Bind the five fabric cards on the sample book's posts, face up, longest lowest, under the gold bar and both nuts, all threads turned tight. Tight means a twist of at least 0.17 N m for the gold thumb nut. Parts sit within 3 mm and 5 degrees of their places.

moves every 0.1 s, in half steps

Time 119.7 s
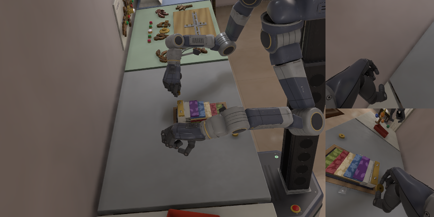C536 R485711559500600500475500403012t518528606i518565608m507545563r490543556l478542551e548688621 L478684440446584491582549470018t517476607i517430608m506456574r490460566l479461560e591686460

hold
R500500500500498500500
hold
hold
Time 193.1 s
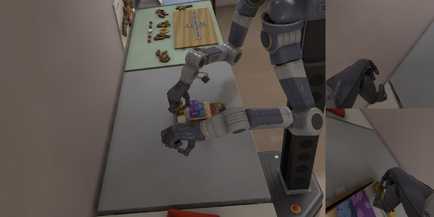C536 R486716532500600500414500448012t517528606i518565608m506543572r490540564l479539558e553693604 L478684440446584491582549470018t517476607i517430608m506456574r490460566l479461560e591686460

R503500501500556500500t501508497m500500497r500500497l501501497
R503500501502578499500m500500497r500500497
R503500501500592500500i502492497m500500497r500500497l500500498
R501500502500600500500m500500497r500500497l500500498
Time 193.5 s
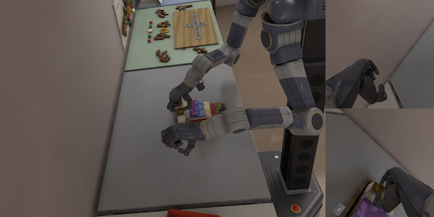C536 R486717532500600500400500501011t518528606i517565608m506543568r490540560l479540555e549691597 L478684440446584491582549470018t517476607i517430608m506456574r490460566l479461560e591686460

R501500502500600500500
R501500502500590500500m500500497r500501498l500501498e455466434
R503500501500574500500t500506498i500493498
R503498501502546499500t500502499i500497499m501500500r499500500l501500500
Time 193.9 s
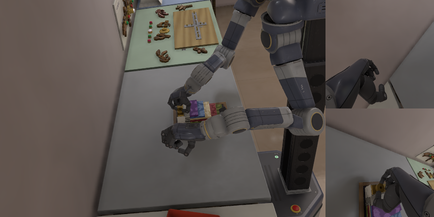C536 R486717532499600500422500563011t517528606i518565608m506544565r490541558l479540552e541685584 L478684440446584491582549470018t517476607i517430608m506456574r490460566l479461560e591686460

Rt500499500i500501500m500500502r500499501l500499501
R501498502500476500500t500498500i500502500
R501498502498442501500t500496501i500503500
R502500504500418500500t500497500
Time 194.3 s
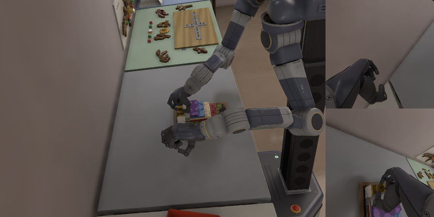C536 R486716532500600500418500557014t517527606i518567608m506544566r490540559l478539553e542686587 L478684440446584491582549470018t517476607i517430608m506456574r490460566l479461560e591686460

R502500504500406500500t500499500
R503500501500400500500m500500504r500500503l500500502
R503498501500398500500m500500506l501499503
R503498501500400500500i499500500m500500506r500500503l501500505
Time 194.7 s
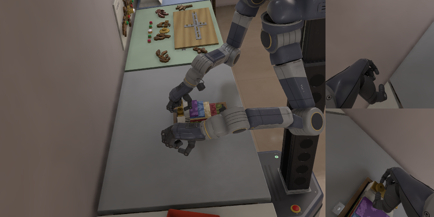C536 R486717532501600501402501481016t517525606i518569608m506543570r490539561l478539555e551692600 L478684440446584491582549470018t517476607i517430608m506456574r490460566l479461560e591686460

R501498502498400501500r500500502e508502540
R501498502498398501500m500500502r500500502
R501500502500398500500r500500502l500500502
R501500502500398500500
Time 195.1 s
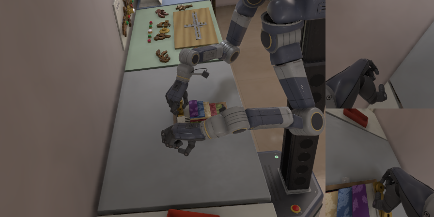C536 R486717532500600501442500418016t517525606i517569608m506543574r491539564l479539559e549691608 L478684440446584491582549470018t517476607i517430608m506456574r490460566l479461560e591686460

R502498504500400500500r500500502
R502498504499400498500r500501501
R501500502499398498500r500501501
R503498501499398498500
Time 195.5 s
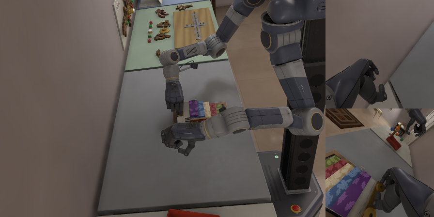C536 R486717532500600500514500401016t517525606i517569608m506543574r491540565l479539560e533681609 L478684440446584491582549470018t517476607i517430608m506456574r490460566l479461560e591686460

R503498501500400500500
R503498501500410500500
R503496501500426500500
R503496501498454501500
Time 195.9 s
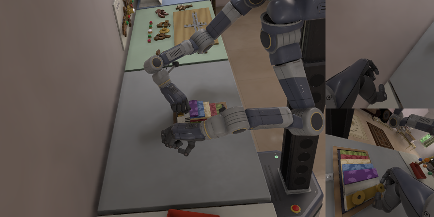C536 R486716532500600500573500431016t517525606i517569608m506543574r491540566l479539560e519669599 L478684440446584491582549470018t517476607i517430608m506456574r490460566l479461560e591686460

hold
R502500504500498500500
hold
hold
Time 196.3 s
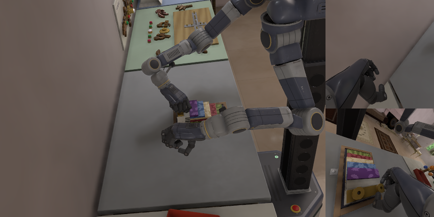C536 R486716532500600500578500437016t517525606i517569608m506543574r491540566l479539560e518667598 L478684440446584491582549470018t517476607i517430608m506456574r490460566l479461560e591686460

R501500502500500500500t500503500i500496500
R502502504t500505500i500495500
R502500504i501495500
Rt500501500i500499499
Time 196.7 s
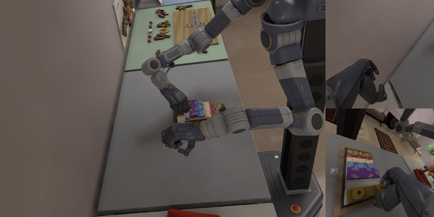C536 R486717532500600500578500437012t517528607i517566609m506543574r491540566l479539560e518667598 L478684440446584491582549470018t517476607i517430608m506456574r490460566l479461560e591686460

Rt501506497i502492496m500500499r499500499l500500499
R502500504500506500500t501514493i503484491m500500497r500500497l500500497
R502500504500528500500t502519490i504479488l501500497
R502500504500554500500m500500497r500500497
R502500504500576500500t503520490i504479488m500500497r500500497l501501497e545550550
